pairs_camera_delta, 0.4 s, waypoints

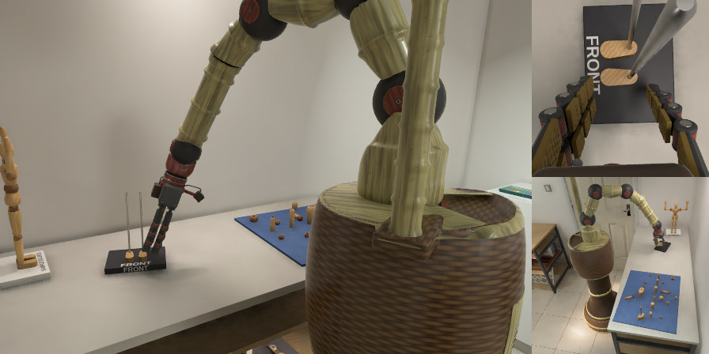R -321 181 1125, -37 92 13, -27 -24 93, 59. Base. Camera 1341, 3 -97 -24

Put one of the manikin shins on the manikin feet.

position x=+132 y=-34 z=+67 rotation rx=+0.5 ry=+0.8 rz=-2.8 grip=-27 | base forward=+0 left=+0 turn_left=+0.0
